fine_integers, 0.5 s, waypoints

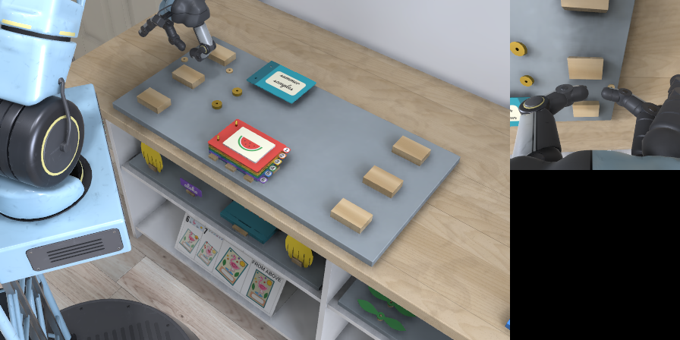R 409 499 81, -3 5 -100, -53 85 6, 20, tips 0 -23 158, 30 124 157, 0 21 160, -30 125 157. Camera 183 -741 973, 21 66 -72, 95 -31 0
40904,49926,8104,8620,-29984,-851,2039,0,-2301,15802,3034,12425,15687,0,2068,15981,-3034,12466,15683

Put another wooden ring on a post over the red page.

40897,55630,3821,8644,-30018,-942,2044,0,-2288,15802,3034,12436,15660,0,2086,15981,-3034,12466,15717
